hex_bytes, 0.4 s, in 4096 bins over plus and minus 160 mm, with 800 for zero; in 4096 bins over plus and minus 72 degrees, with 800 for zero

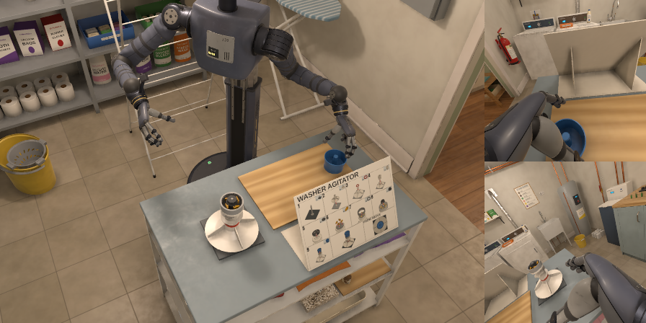R -265 1164 1233, 84 47 -27, -30 0 -95, 96, tips 15 -12 123, 21 106 124, 4 106 125, -13 107 122, -28 104 102. L 415 1324 1307, -33 88 -35, -70 2 71, 96, tips 15 12 123, 24 -106 124, 6 -107 125, -10 -40 66, -21 -39 60. Base. Camera 1455, 1 73 68, 100 -2 0

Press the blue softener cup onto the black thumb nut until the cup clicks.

8008008008008008000008008008008008008008008008008008008008008008006F57EB8D085382174A000800800800800800800800800800800800800800800800800800800
